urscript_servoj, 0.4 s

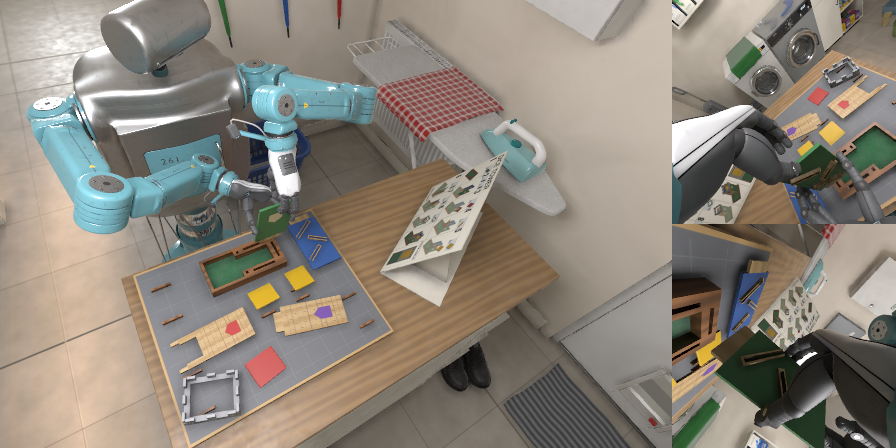R joints 105 -3 -116 124 0 -84 31, 420 124 1033, 98 2 -21, -3 100 -4, 87, tips 15 -4 124, 21 98 125, 4 98 125. L joints 109 37 -70 113 84 -103 75, 449 127 1149, -20 -4 -98, -98 0 20, 24, tips 15 -27 124, 21 -67 126, 4 -66 125. Torso joints 295. Base. Camera 954 -114 1814, -47 39 -79, 51 85 12
servoj([1.8286, -0.0544, -2.0214, 2.1693, 0.0061, -1.4684, 0.5327]) # right
rq_move(23) # right
set_thumb([0.015, -0.004, 0.124]) # right
set_index([0.021, 0.098, 0.125]) # right
set_middle([0.004, 0.098, 0.125]) # right
servoj([1.8978, 0.6405, -1.2158, 1.9730, 1.4616, -1.8052, 1.3084]) # left
rq_move(191) # left
set_thumb([0.015, -0.027, 0.124]) # left
set_index([0.021, -0.067, 0.126]) # left
set_middle([0.004, -0.066, 0.125]) # left
set_torso([0.295])
set_base([0.000, 0.000, 0.0000])

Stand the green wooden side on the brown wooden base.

servoj([1.8314, -0.0537, -2.0185, 2.1717, 0.0094, -1.4692, 0.5312]) # right
rq_move(62) # right
set_thumb([0.015, 0.007, 0.126]) # right
set_index([0.021, 0.091, 0.126]) # right
set_middle([0.004, 0.095, 0.125]) # right
servoj([1.9245, 0.6649, -1.2658, 2.0051, 1.4756, -1.7681, 1.3363]) # left
set_thumb([0.015, -0.026, 0.124]) # left
set_index([0.021, -0.066, 0.126]) # left
set_middle([0.004, -0.067, 0.125]) # left
set_torso([0.294])
